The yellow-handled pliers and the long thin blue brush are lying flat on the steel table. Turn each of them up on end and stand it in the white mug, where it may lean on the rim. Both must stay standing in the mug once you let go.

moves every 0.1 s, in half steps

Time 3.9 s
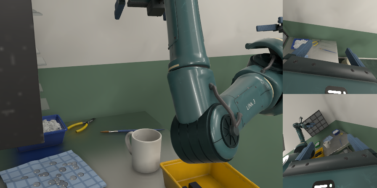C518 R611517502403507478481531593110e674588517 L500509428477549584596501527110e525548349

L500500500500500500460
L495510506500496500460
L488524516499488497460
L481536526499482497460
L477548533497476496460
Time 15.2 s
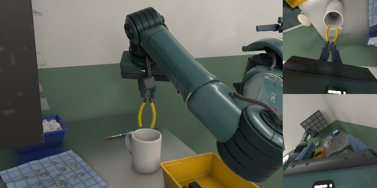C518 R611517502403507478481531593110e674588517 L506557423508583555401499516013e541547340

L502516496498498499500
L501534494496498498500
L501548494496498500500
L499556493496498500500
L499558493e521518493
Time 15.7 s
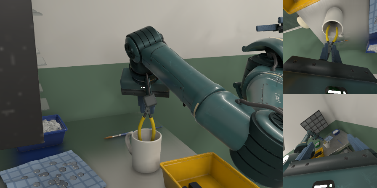C518 R611517502403507478481531593110e674588517 L506569422508584553401501514013e545547338

L501558494
L501554494
L501544494
L500534496
L500524496e506510501
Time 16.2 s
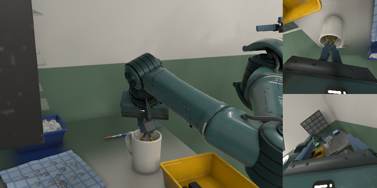C518 R611517502403507478481531593110e674588517 L506582420508585553401501514013e550551337

L499516497
L499512497500500500516
hold
hold
hold
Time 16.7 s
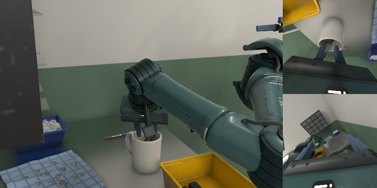C518 R611517502403507478481531593110e674588517 L506584420508585553401501514029e551552337

hold
hold
hold
hold
hold
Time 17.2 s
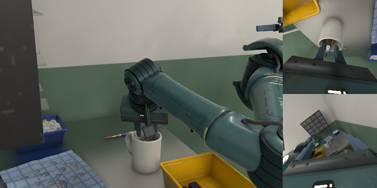C518 R611517502403507478481531593110e674588517 L506584420508585553401501514029e551552337

hold
L500480496
L499458493
L495440496501502498500e482490505
L490430506503508499500e463488513
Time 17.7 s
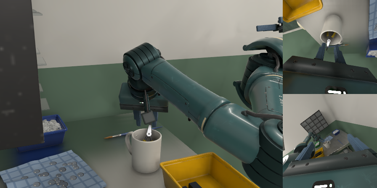C518 R611517502403507478481531593110e674588517 L505573419509584553401501515029e549550337

L481438538506520496500e429484527
L474456572509530495500e399484546
L468478591510534494500e394486557
L470500597510532494500e404486564
L473526591512532495500e420488563
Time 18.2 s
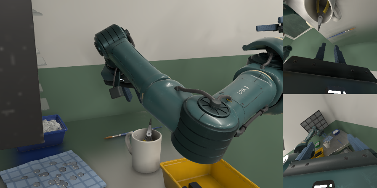C518 R611517502403507478481531593110e674588517 L498566440528579555410503542029e525546349

L475548583512534495500e431490564
L477566574511532496500e440494564
L479574565511532496500e449494562
L481580557511532496500
L483584552511528496500
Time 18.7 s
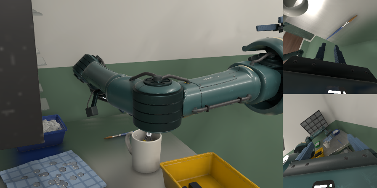C518 R611517502403507478481531593110e674588517 L491585459548572550427501569029e508543368

L488580539505516498500
L490572529
L493556519500500500500
L497542512
L497522505
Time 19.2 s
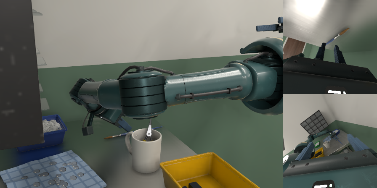C518 R611517502403507478481531593110e674588517 L489601465551571549431501572029e502542379

L499506502
hold
hold
L500500500500502500500
L502502501502510501500
L503506504502516501500
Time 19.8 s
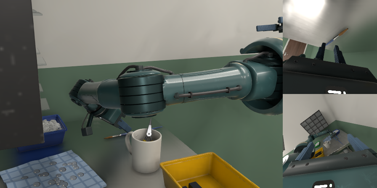C518 R611517502403507478481531593110e674588517 L489601465553571547434500575029e501542380

L503508504500520500500
L504508502500520500500
L502510501500512500500
L500510500
L500512500
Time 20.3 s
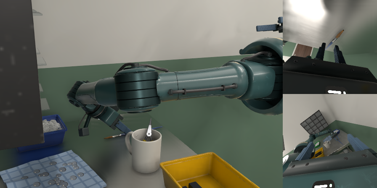C518 R611517502403507478481531593110e674588517 L490604466558571541443500582029e499542386

L500512500
L500512500
L500510500
L500510500
L500512500
